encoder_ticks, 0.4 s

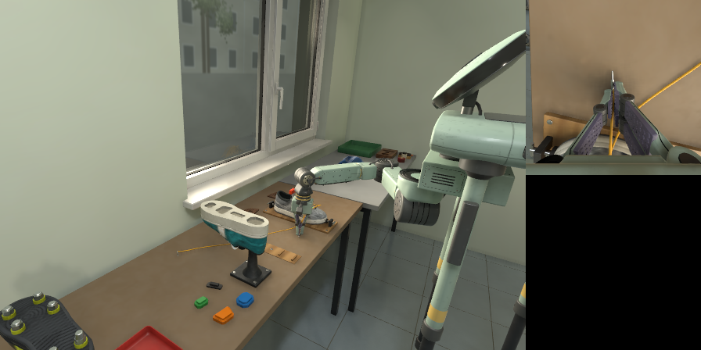R joints 69 90 -93 118 -91 87 -57, 648 -71 776, 0 0 -100, 96 30 0, 2. Torso joints 621. Base. Camera 157 1003 1439, 51 -79 -33, -83 -55 3
2830,3076,991,3396,1013,3041,1395,2,621,0,0,2048

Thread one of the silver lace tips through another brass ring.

2822,3097,1030,3406,1048,3055,1442,0,621,0,0,2048
